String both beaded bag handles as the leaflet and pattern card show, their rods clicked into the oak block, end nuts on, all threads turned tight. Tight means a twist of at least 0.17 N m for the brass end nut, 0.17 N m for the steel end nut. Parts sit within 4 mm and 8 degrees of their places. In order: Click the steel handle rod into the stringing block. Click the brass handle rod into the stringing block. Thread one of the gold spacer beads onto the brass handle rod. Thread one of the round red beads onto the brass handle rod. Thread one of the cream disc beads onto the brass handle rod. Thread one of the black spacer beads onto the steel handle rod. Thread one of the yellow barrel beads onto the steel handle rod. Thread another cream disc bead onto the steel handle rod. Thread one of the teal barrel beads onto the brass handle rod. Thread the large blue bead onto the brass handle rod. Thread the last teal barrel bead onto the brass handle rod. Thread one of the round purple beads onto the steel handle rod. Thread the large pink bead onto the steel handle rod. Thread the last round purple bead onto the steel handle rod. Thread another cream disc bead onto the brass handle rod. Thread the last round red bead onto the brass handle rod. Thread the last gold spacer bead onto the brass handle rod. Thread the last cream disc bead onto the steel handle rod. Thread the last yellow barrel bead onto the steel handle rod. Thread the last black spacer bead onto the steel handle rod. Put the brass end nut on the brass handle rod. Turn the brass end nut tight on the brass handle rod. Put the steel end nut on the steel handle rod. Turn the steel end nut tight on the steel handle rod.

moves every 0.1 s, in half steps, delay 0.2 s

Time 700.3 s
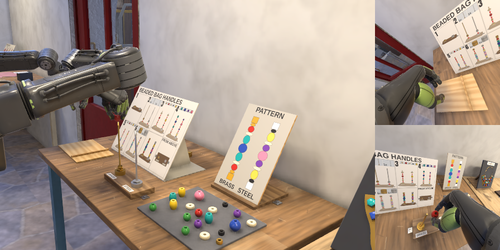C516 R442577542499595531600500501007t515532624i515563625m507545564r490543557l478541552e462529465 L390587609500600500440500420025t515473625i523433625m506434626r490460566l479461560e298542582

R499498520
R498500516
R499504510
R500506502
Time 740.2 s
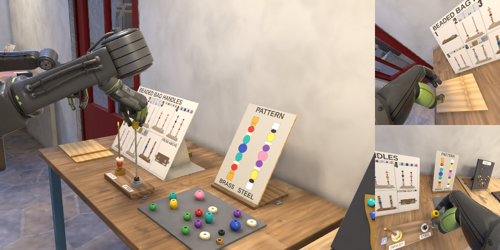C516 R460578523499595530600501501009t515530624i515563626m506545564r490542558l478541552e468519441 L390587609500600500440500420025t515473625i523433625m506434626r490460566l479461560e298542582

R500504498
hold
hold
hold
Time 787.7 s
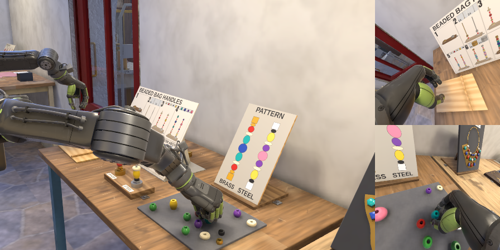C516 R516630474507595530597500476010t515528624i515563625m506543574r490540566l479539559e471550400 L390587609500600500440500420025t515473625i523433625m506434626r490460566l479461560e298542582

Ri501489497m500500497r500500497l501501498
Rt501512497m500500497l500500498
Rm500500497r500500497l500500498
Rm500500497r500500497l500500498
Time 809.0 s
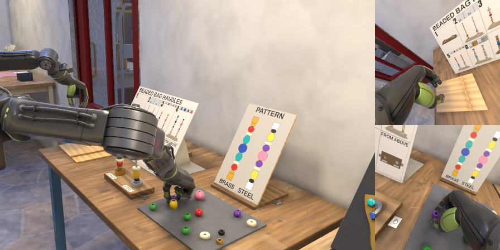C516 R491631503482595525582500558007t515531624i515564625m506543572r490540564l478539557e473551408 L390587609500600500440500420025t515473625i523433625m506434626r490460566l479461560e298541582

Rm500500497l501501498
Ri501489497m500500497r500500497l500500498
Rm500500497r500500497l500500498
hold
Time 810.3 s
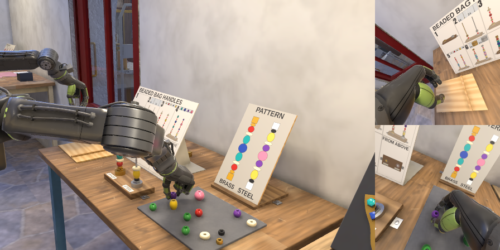C516 R490627503482595525582500557008t515532624i516564625m507545563r490542556l478542551e473549407 L390587609500600500440500420025t515473625i523433625m506434626r490460566l479461560e298541582

R444414520500530500500t500507498e503470526
R440412522500532500500i501494498m500500501r500500501e505464540
R440412522498532500500
R440410522498532500500
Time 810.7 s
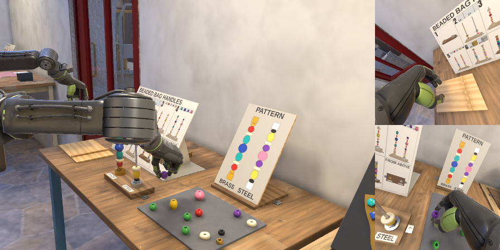C516 R482610507487595528591499542008t515531624i516564625m507545563r490543556l478542551e473543408 L390587609500600500440500420025t515473625i523433625m506434626r490460566l479461560e298542582

R440410522498534500500
R440414522500532500500e494444575
R447426525500528500500e488444576
R459442526498522500500
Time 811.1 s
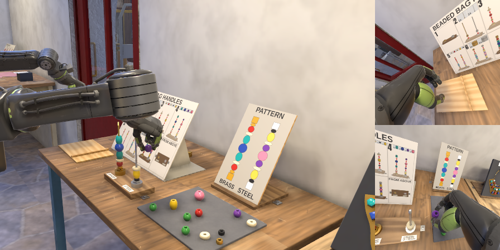C516 R469590512495595531598500518008t515531624i516564625m507545564r490543557l478542551e473534421 L390587609500600500440500420025t515473625i523433625m506434626r490460566l479461560e298542582

R475464524498514500500
R490486515
R497496506
Rt500506499r500499500l500499501
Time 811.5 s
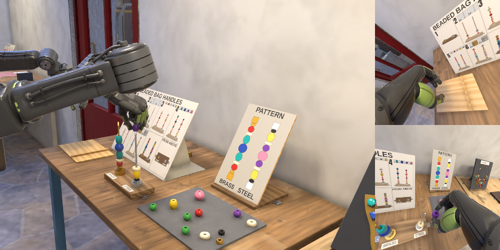C516 R460578517500595531600499501008t515531624i516564625m507545564r490543557l478542551e471524435 L389587609500600500440500420025t515473625i523433625m506434626r490460566l479461560e298542582

hold
Ri500494499
Rm500500501
hold
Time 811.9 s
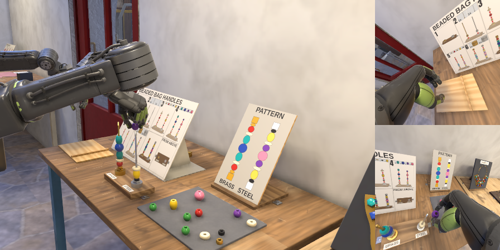C516 R460578518500595531600500501008t515531624i516564625m507545564r490542557l478541552e471524436 L390587609500600500440500420025t515473625i523433625m506434626r490460566l479461560e298542582

R501498496
R501500494
hold
hold
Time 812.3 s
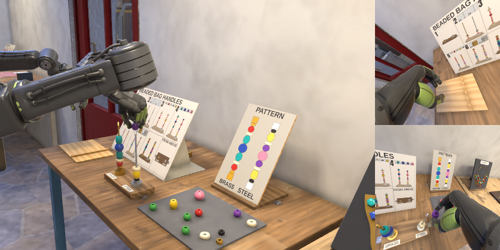C516 R460578518500595530600500501008t515531624i515564625m507545564r490542557l478541552e471524436 L390587609500600500440500420025t515473625i523433625m506434626r490460566l479461560e298542582

hold
R499498510
R497498521
R497500521
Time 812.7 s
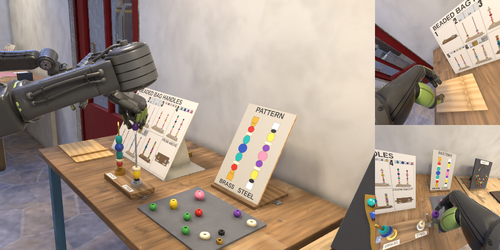C516 R460578518500595531600500501008t515531624i515564625m507545564r490542557l478541552e471524436 L390587609500600500440500420025t515473625i523433625m506434626r490460566l479461560e298542582

R498500516
R499502510
R499504504502502500500
R498508498
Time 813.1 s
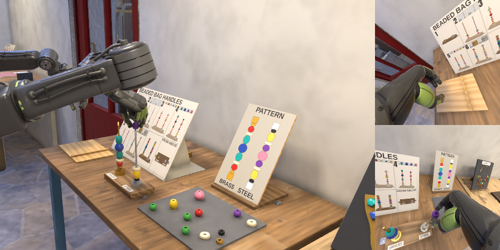C516 R460578523500595530600500501008t515531624i515564625m507545564r490542557l478541552e470524440 L390587609500600500440500420025t515473625i523433625m506434626r490460566l479461560e298542582

R499510496
R501510496
R502508498
R500504498
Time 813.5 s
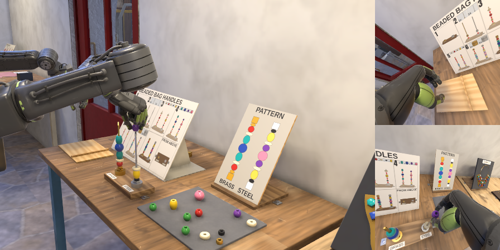C516 R460581524500595531600500500008t515531624i515564625m507545564r490542557l478541552e470526442 L390587609500600500440500420025t515473625i523433625m506434626r490460566l479461560e297542582

hold
hold
R499510496
R499526496
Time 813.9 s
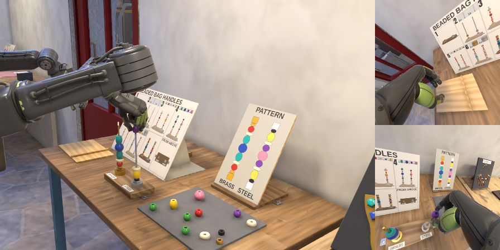C516 R460582524500595531600500500008t515531624i515564625m507545564r490542557l478541552e470526442 L390587609500600500440500420025t515473625i523433625m506434626r490460566l479461560e297542582

R499550496e503520510
R500568498e506530511
R500580498e506540515
R499580496e506542513
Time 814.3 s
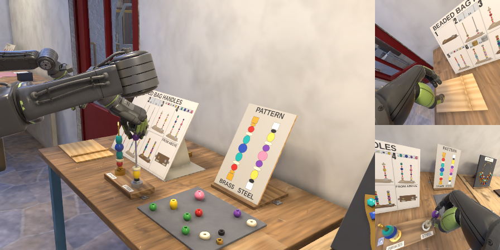C516 R460590524500595531600500500008t515531624i515564625m507545564r490542557l478541552e471529443 L390587609500600500440500420025t515473625i523433625m506434626r490460566l479461560e297542582

R499568496
R499556496
R500534498
R500516498
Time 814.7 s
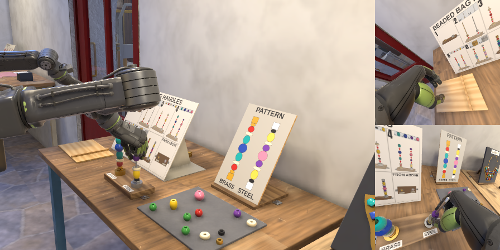C516 R460607524500595531600500500008t515531624i515564625m507545564r490542557l478541552e472538446 L390587609500600500440500420025t515473625i523433625m506434626r490460566l479461560e298542582

R499506496
R499500496
hold
hold
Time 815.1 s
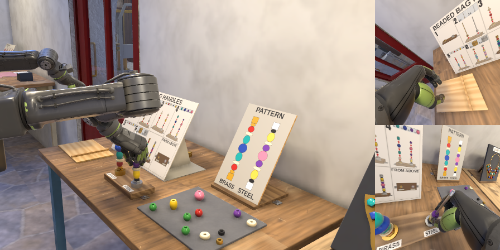C516 R460611524500595531600500500008t515531624i515564625m507545564r490542557l478541552e472541447 L390587609500600500440500420025t515473625i523433625m506434626r490460566l479461560e297542582

Rt500503499i501497499
R499496496t501500500i500499500
R501494492t500498500i500502500
R502492486t500496500i500504500
R509490475t500488500i500511500m500500502r500500502l500500502
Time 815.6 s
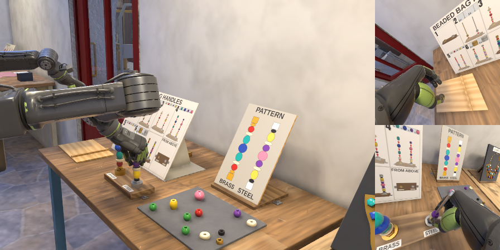C516 R459610523500595531600500500009t515530625i515565625m507545564r490542557l478541552e472541447 L390587609500600500440500420025t515473625i523433625m506434626r490460566l479461560e297542582

R522490465t500488500m500499505e507488461
R548498463t500492500i500506500m500500506r500498506l501498505
R570508466m500500506r500499504l501499503
R589516468m500500505r500500504l500500503
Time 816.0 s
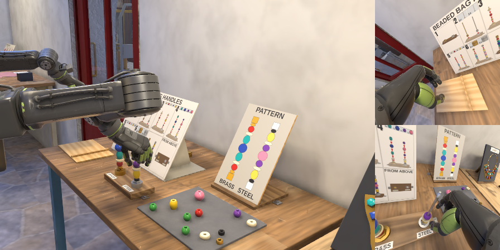C516 R465609517500595531600499500026t515519625i515576625m507544569r490542560l478540555e474540438 L389587609500600500440500420025t515473625i523433625m506434626r490460566l479461560e298542582

R595520469r500500502l500500502e503508445
R595520469r500500502e501508449
R595518471r500500502l501500501e500510456
R597520469500500500500r500500502l501500501e499510462
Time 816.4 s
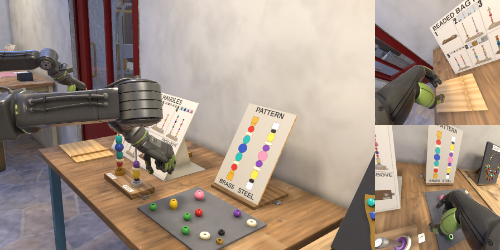C516 R486613511500595531600500500027t515518625i515576625m507544574r490541564l478539558e475542425 L390587609500600500440500420025t515473625i523433625m506434626r490460566l479461560e298542582

R593520472r500499501e499508474
R581522475r500499501
R566524481l500500501
R539522491
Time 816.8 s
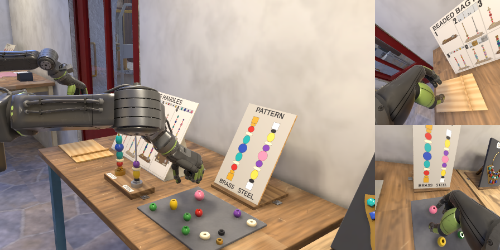C516 R504618506500595530600500501027t515518625i515576625m507544574r490540566l479539559e475543419 L390587609500600500440500420025t515473625i523433625m506434626r490460566l479461560e297542582

R516516498
R502506500
hold
hold
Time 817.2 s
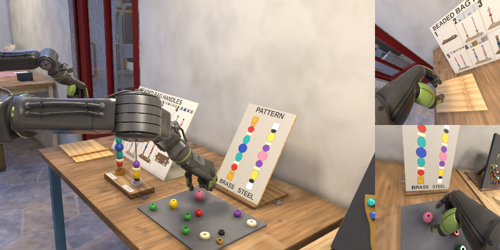C516 R512623504500595531600500501027t515518625i515576625m507544574r490540566l479539560e475546419 L390587609500600500440500420025t515473625i523433625m506434626r490460566l479461560e297542582

R500500498
hold
R499502504
R497506508
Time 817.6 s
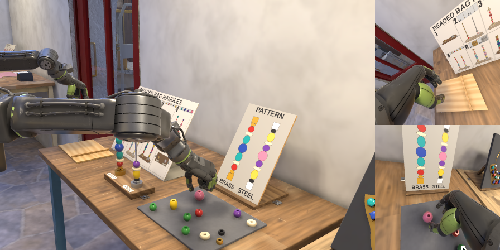C516 R512623504500595531600500500027t515518625i515576625m507544574r490540566l479539560e475547419 L390587609500600500440500420025t515473625i523433625m506434626r490460566l479461560e297542582

R496514513
R494522515
R495524511
R499520504
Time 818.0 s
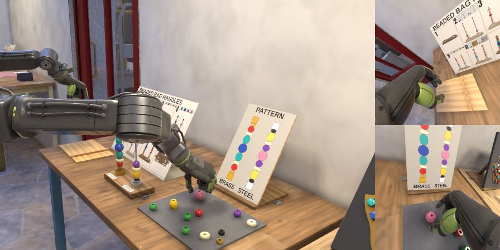C516 R511626506500595531600500501027t515518625i515576625m507544574r490540566l479539560e475548421 L390587609500600500440500420025t515473625i523433625m506434626r490460566l479461560e297542582

R498514500
R498506498
R500500498
hold
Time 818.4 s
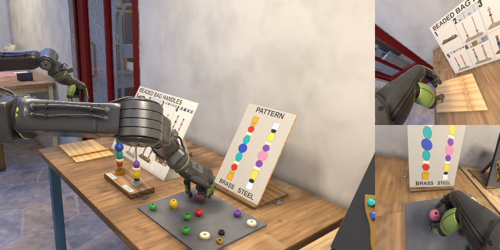C516 R511630507500595530600500500027t515518625i515576625m507544574r490540566l479539560e475551424 L390587609500600500440500420025t515473625i523433625m506434626r490460566l479461560e297542582

hold
R498498500t500506500i500495500
hold
R500498500t500505500i500495500
Rt500505500i500495500
Ri500495500
